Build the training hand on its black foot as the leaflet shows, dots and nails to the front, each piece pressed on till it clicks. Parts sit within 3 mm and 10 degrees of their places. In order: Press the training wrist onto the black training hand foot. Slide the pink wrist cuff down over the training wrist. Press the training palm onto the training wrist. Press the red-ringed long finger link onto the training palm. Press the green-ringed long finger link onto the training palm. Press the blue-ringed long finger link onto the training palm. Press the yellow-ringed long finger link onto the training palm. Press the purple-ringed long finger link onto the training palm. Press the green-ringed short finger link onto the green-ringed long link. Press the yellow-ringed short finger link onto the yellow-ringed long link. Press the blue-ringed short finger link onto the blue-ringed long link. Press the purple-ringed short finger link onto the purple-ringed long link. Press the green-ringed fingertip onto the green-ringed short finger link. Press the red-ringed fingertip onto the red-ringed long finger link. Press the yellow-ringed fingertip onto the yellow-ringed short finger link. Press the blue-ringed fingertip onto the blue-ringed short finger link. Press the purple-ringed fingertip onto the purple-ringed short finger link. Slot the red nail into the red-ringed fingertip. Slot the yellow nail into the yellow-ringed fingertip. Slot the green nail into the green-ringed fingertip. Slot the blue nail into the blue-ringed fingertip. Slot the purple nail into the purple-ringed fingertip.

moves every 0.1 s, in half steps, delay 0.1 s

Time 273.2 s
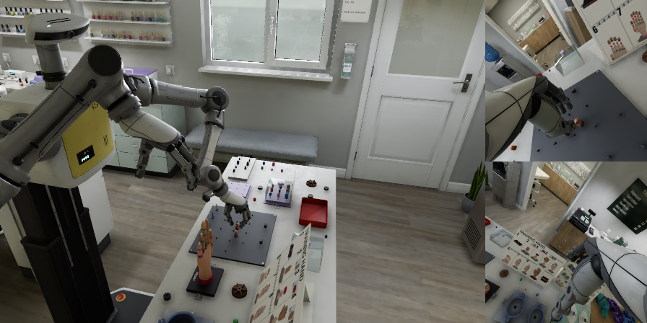C529 R460592400500600500597500476104t509490633i525612635m507613635r489613631e391579342 L495718513500600500401500512022t515469634i526430636m507430635r489456571e469617589

hold
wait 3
L496500499
L496504499
L494518500500498500500
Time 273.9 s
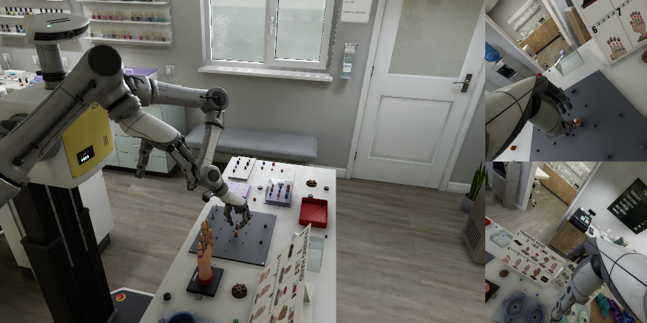C529 R460592400500600500597500476104t509490633i525612635m507613635r489613631e391579342 L495719513500600500401500512022t515469634i526430636m507430635r489456571e468617589

L494530500
L494538500e500526484
L496540501
L498534501
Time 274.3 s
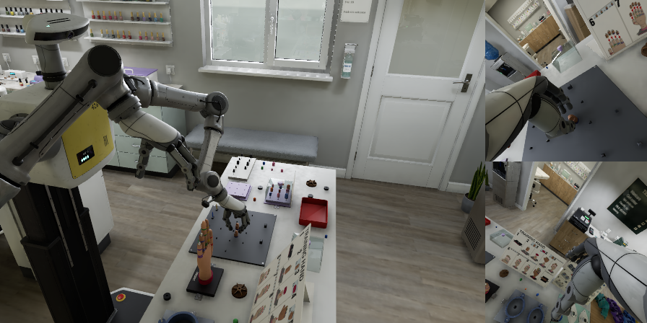C529 R460592401500600500597500476104t509490633i525612635m507613635r489613631e391579342 L494725512500600500401500511022t515469634i526430636m507430635r489456571e468621587

L498526501
L498514501
L498506501
hold
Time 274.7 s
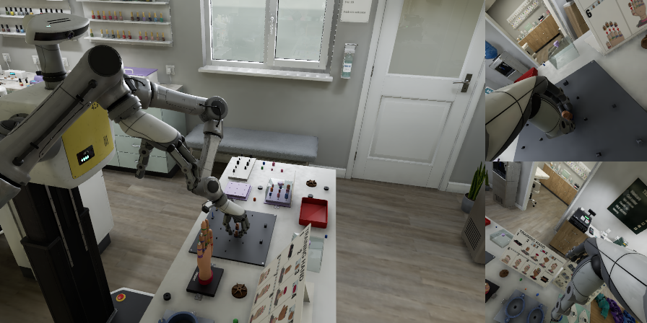C529 R460592401500600500597500476104t509490633i525612635m507613635r489613631e391579342 L494730512500600500401500511022t515469634i526430636m507430635r489456571e467626586

hold
Lt500499500i500503500m500501500
Lt501496500i500506500m500505500
hold
Lt501496500i500506499m500505500
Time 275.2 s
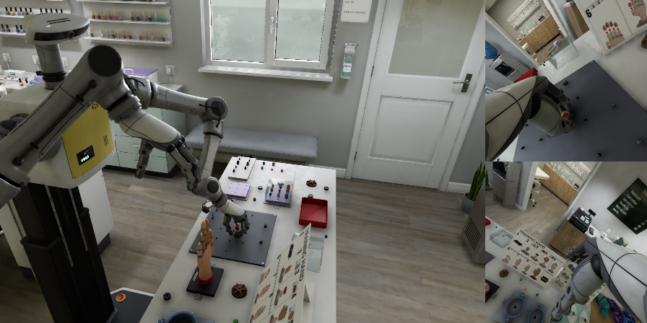C529 R460592400500600500597500476104t509490633i525612635m507613635r489613631e391579342 L494730512500600500401500511015t516466634i526435636m507434635r489456571e467626586

Lt501496500i500506499m500505500
Li500506500m500505500
Lt500501500m500500499
Lm500499500
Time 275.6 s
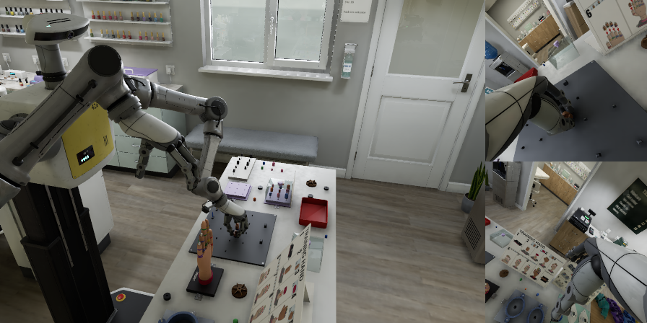C529 R460592400500600500597500476104t509490633i525612635m507613635r489613631e391579342 L494730512500600500401500511009t516465635i526441636m507437636r489456571e467626586

Lt501494499i499501499m500503499
Lt501491498i499501499m500505499r500500497
Lt501494499i499500499m500503499
L499496502i499502499m500503499r500500497
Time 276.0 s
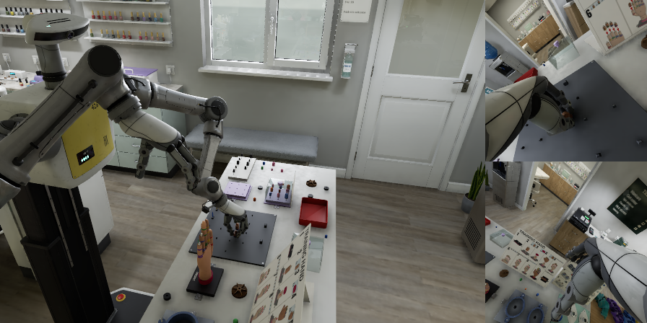C529 R460592400500600500597500476104t509490633i525612635m507613635r489613631e391579342 L494730512500600500401500511008t516463634i526441635m507437636r489456569e467626586

L499494502t500495499r500500497
L500488500
L498482501r500499498
L498474501m499504498r500499498
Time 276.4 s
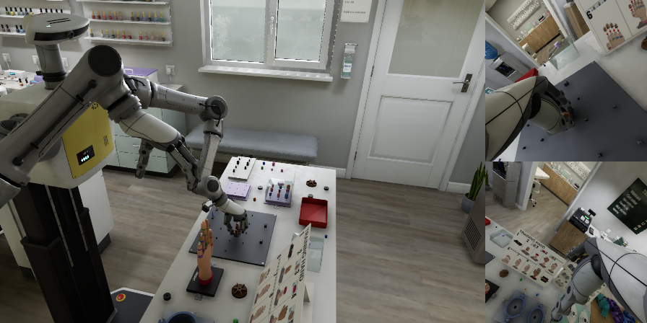C529 R460592400500600500597500476104t509490633i525612635m507613635r489613631e391579342 L494728512500600500401500511009t516464635i525441635m507437636r489456566e467624586

L498468501e509476502
L498472501
L499480502
hold
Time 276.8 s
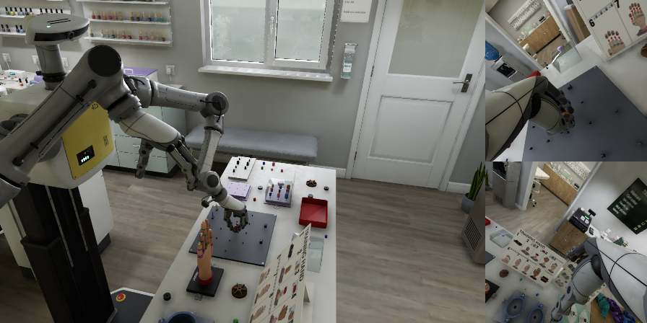C529 R460592400500600500597500476104t509490633i525612635m507613635r489613631e391579342 L494723512500600500401500511008t516464635i525441635m506437635r489455564e468621587

L498496501
hold
Lt500494498m500503499
Lt500494498
L497494497t500495498
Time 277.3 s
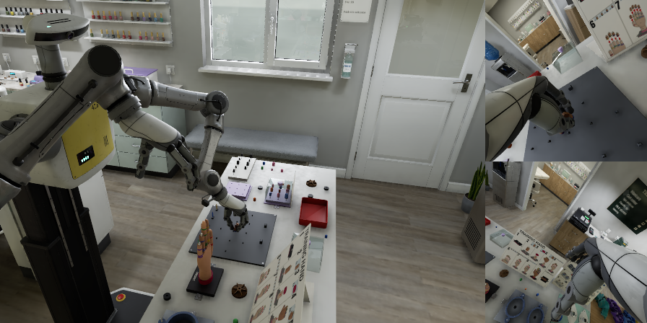C529 R460592400500600500597500476104t509490633i525612635m507613635r489613631e391579342 L494723512500600500401500511008t516463634i525441635m506437635r489455564e468620587

L495484489500502500500t499495499
L493458467502506499500t499495499i500502500
L490432447502508499500t499495499e527460468
L488414431502510499500t499494498e532452456
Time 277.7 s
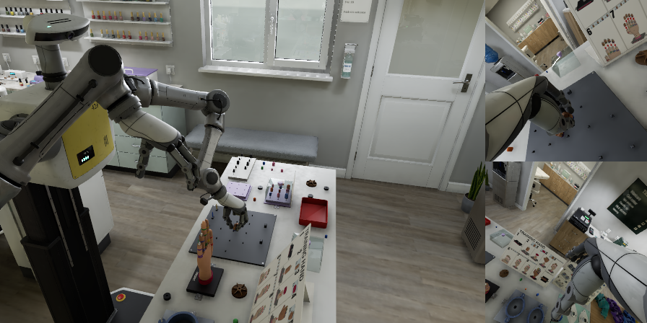C529 R460592401500600500597500476104t509490633i525612635m507613635r489613631e391579342 L493715506500600500401500514008t516463634i526441636m506437635r489455564e471616584

L486406425502512499500t499494499i500502499e533446452
L484404424502512501500t499494499m500504499e531446446
L486404423502512501500t499493498r500499499e529442447
L486404423502512501500t499492498i499503499m500506498r500499498e526440443
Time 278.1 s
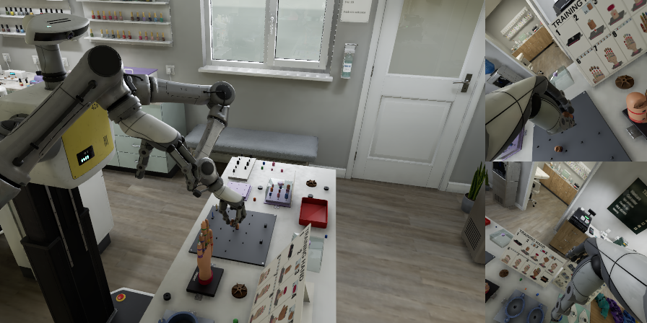C529 R460592400500600500597500476104t509490633i525612635m507613635r489613631e391579342 L490696490500600502403500522008t516463635i526441635m506437636r489455564e477605574

L486404423502512499500t499492498e523440440
L484404426502512499500t499493498e520432437
L482408426501510502500t499492498
L479416429502510501500t499492498
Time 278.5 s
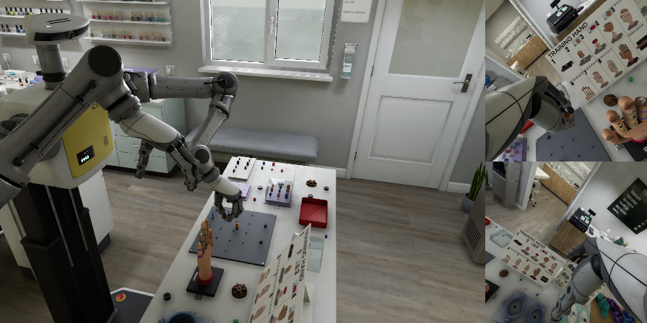C529 R460592400500600500597500476104t509490633i525612635m507613635r489613631e391579342 L487676474500600503405499530007t516463635i526441635m507437636r489454562e481592562

L472426433502510501500t499495498i500502499m500504498
L451442432502512499500t499495498r500500501e506462430
L430458430500512500500t499494498e503476418
L422484440500512500500t499494498i499501500r500501501e502492423
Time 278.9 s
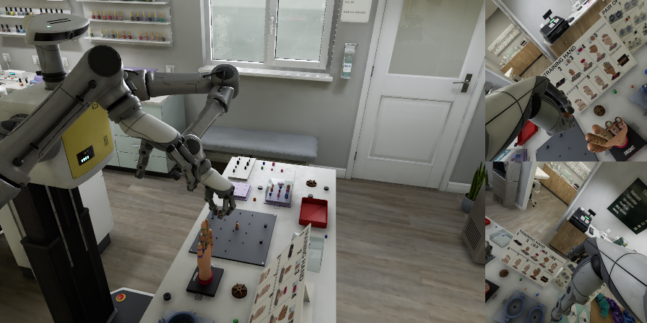C529 R460592400500600500597500476104t509490633i525612635m507613635r489613631e391579342 L478664460500600504407499538008t516464634i526442635m507438636r489454563e483584547

L426506454501510502500t499493498e498512430
L450530474t499492498i499502500m500505498
L477544492500502500500t499492498r500500499
L496536501t499492498i500503499r500499499
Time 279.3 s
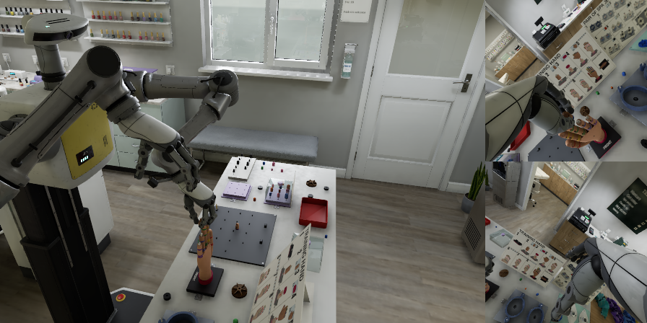C529 R460592400500600500597500476104t509490633i525612635m507613635r489613631e391579342 L468669453500600505409498542008t516463634i525441636m507437636r489455563e482589537

L499520504t498495499i500502499
Lt498495499r500500501
Lt498494498
L496498501t498493498i500501500m500504498
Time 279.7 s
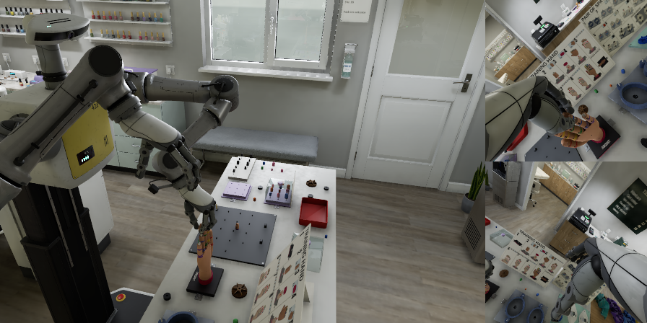C529 R460592400500600500597500476104t509490633i525612635m507613635r489613631e391579342 L468672453500600505409498542008t516464635i526442635m507438636r489455563e482591537

Lt498493498
Lt498494498
Lt498494498
Lt498494498
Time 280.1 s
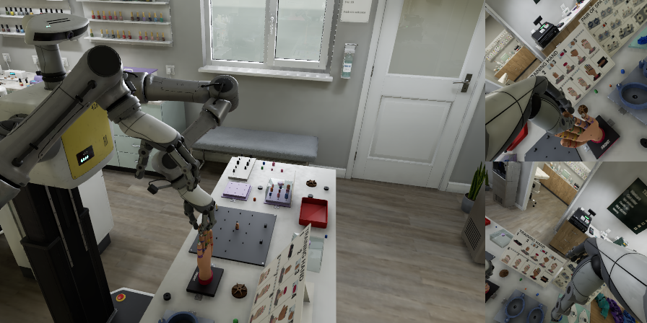C529 R460592400500600500597500476104t509490633i525612635m507613635r489613631e391579342 L468672453500600505409498542008t516464634i526441636m507437636r489455564e482592537

L499498502t498494498
Lt498494498
Lt498494498m499505498
Lt498494498
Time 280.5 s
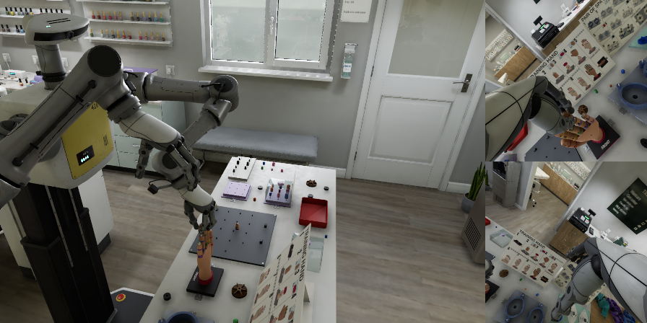C529 R460592400500600500597500476104t509490633i525612635m507613635r489613631e391579342 L468672453500600505409498542008t516463634i526441636m507437636r489455564e482592537

Lt498494499
Lt498494499i499502499
L499500504496502499500t498493499
L499502504493504496500t498493498
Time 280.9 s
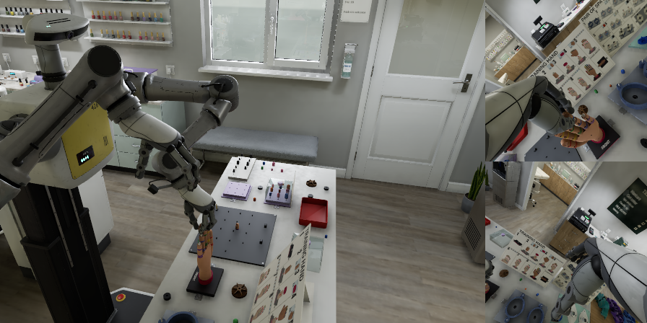C529 R460592400500600500597500476104t509490633i525612635m507613635r489613631e391579342 L468672453500600504409499542008t516464635i526442635m507438636r489455564e482592537

L498504507490504494500t498493498
L498508507491504496500t498493498r500500499
L497512505t498493498
L499510502498500499500t498493498
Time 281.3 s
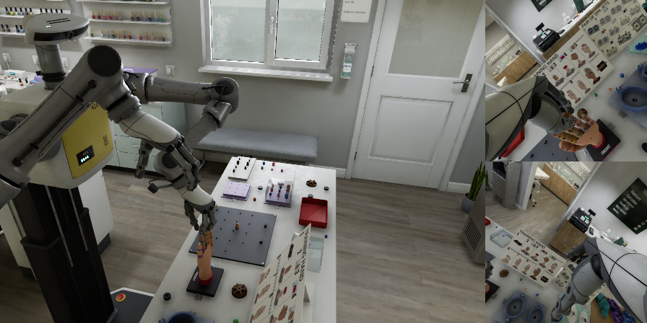C529 R460592400500600500597500476104t509490633i525612635m507613635r489613631e391579342 L468674453503600498411503545008t516463635i526441635m507438636r489455563e483595541

Lt498493498
L499502502t498494498
Lt498494498r500500501
Lt498494498
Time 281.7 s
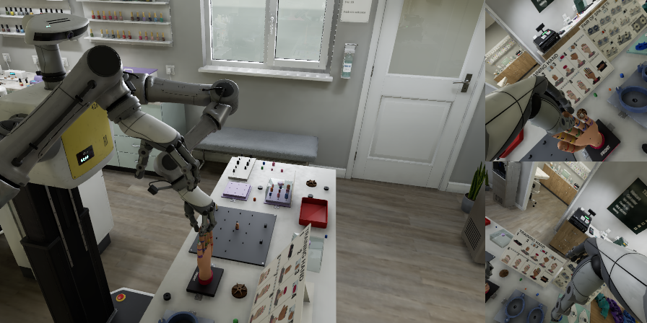C529 R460592400500600500597500476104t509490633i525612635m507613635r489613631e391579342 L468675453503600498411504544008t516463634i526442635m507438636r489455563e482596540

Lt498493498
Lt499490497i499503499m500506498
Lt499482495i498507498m500509496
Lt501474490i498511495m499513493r500500499
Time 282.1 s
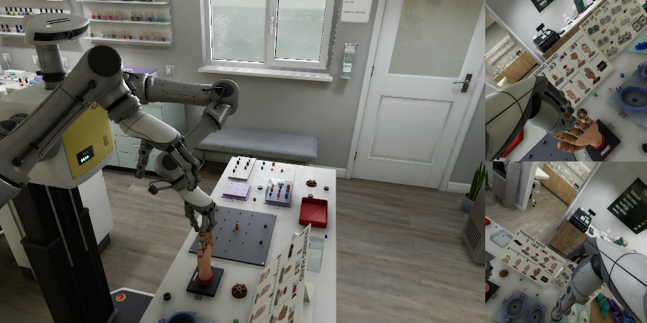C529 R460592400500600500597500476104t509490633i525612635m507613635r489613631e391579342 L468675453503600498410504544007t516463634i525442635m507438636r489455564e482596540

L499502502t500474490m499514493r500499498
L499506502t500475490m499515493
L499512502t500478492i497507498m500513494r500499498
L499516502t500476490i497508497m500515493e499508498
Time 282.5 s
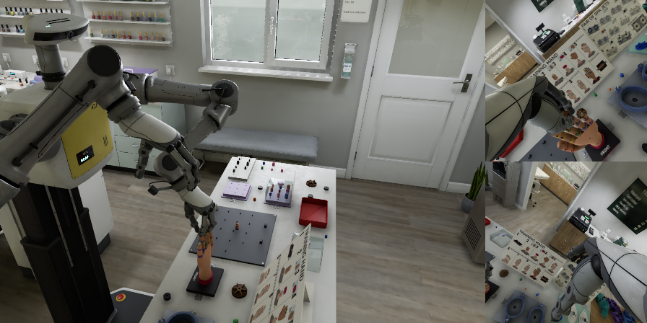C529 R460592400500600500597500476104t509490633i525612635m507613635r489613631e391579342 L468675453503600498411504544004t517461634i526443635m506438635r489454562e482597540

L499518502t500476491e500508500
L499518502t500475490i498510496r500500499e499510498
Lt500475490i498508497
Lt500475490
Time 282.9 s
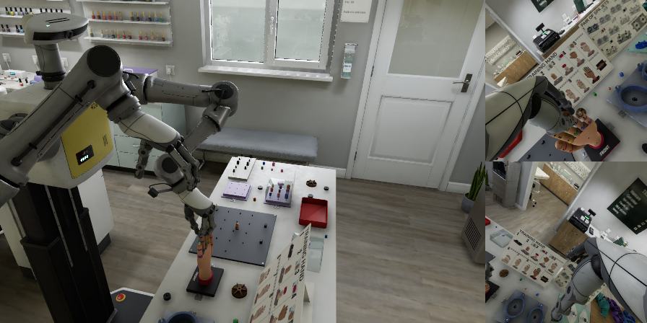C529 R460592400500600500597500476104t509490633i525612635m507613635r489613631e391579342 L468677453504600498411504544005t516462634i526444635m508438635r489454561e482598540

L499508504t500475490
Lt500475490
Lt500475490
L499506502t500475490
L499502502t500475490
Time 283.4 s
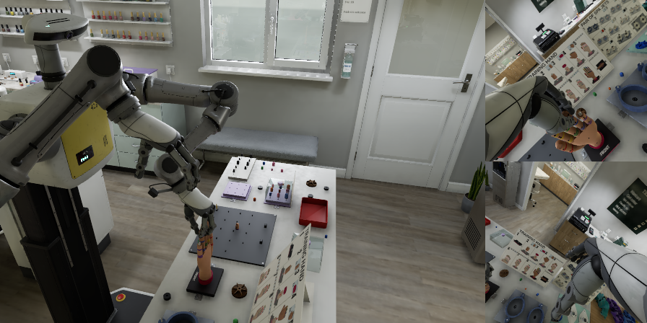C529 R460592400500600500597500476104t509490633i525612635m507613635r489613631e391579342 L468677453504600498411504544005t516462634i526444635m509438636r489454560e482598540

L499500502t500475490
L499498502t500475490
Lt500475490m497516492
L499500502t500475490
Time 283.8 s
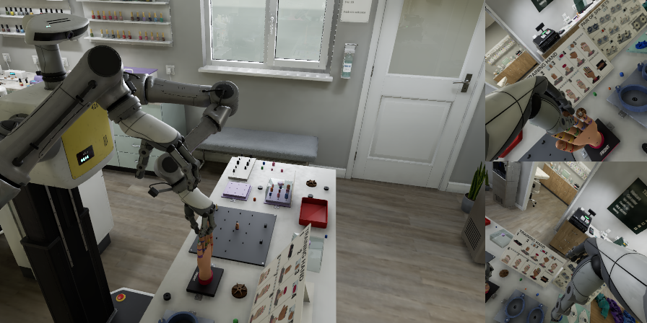C529 R460592400500600500597500476104t509490633i525612635m507613635r489613631e391579342 L468677453503600498410504544005t516462634i526444635m509438636r489454560e482597540

Lt501475490i497507497
Lt500475490
Lt500481493i498506497m500511494
Lt500494498i500502499m500504498
L499502502t500501500i501500500m501500500
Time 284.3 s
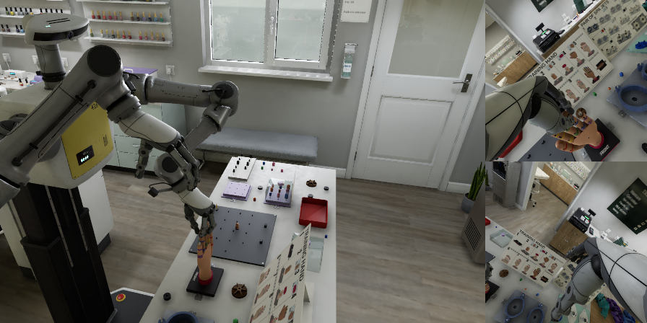C529 R460592400500600500597500476104t509490633i525612635m507613635r489613631e391579342 L468677453503600498411504544005t516462634i526443635m506438635r489454560e482597540

L499504502m500499500
Li500499500
Lt500500499i500498500m499499500
L499498502t500502500i500496500m499497500
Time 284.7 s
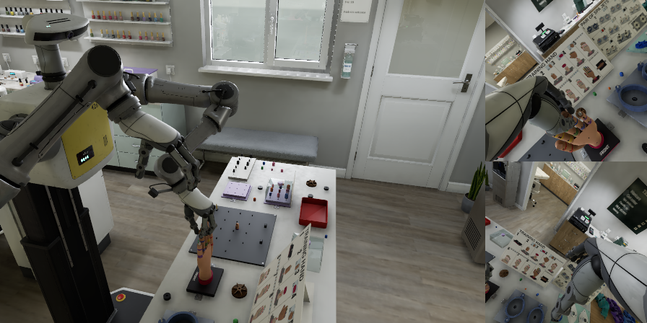C529 R460592400500600500597500476104t509490633i525612635m507613635r489613631e391579342 L468677453503600498411504544009t516464634i526442635m506436636r489454560e482598540

Lt499506500i500490500m500493500r500501503
L499494502t499507500i499488500r500502506
L499492502t499505500i499492500m501497500r500502508
L499484502t500501500r500502507
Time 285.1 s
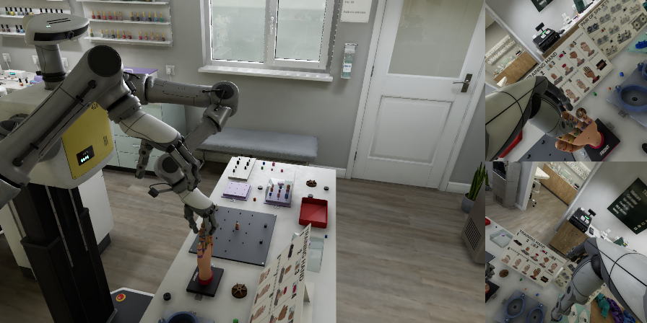C529 R460592400500600500597500476104t509490633i525612635m507613635r489613631e391579342 L468677453503600498410504544023t515470634i526432635m506430636r489455564e482598540

L499462502t500498500r500501505
L499440504t500497500r500500503e503452505
L501432510t500495499m500502499e502444514
L506436521500496500500t501489497i499504499m500506498r500500498e500446523
